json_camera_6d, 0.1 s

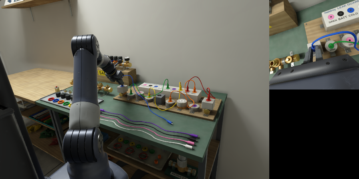R -93 -46 1198, 39 52 76, 83 15 -53, 11. Base. Camera 1362, -8 -93 -37
{"arm": {"position": [-0.093, -0.046, 1.198], "rotation": [0.390, -0.840, 0.376, 0.834, 0.150, -0.531], "gripper": 0.011}, "base": [0.000, 0.000, 0.000]}

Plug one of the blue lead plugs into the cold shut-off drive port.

{"arm": {"position": [-0.092, -0.032, 1.202], "rotation": [0.391, -0.838, 0.380, 0.834, 0.148, -0.531], "gripper": 0.000}, "base": [0.000, 0.000, 0.000]}
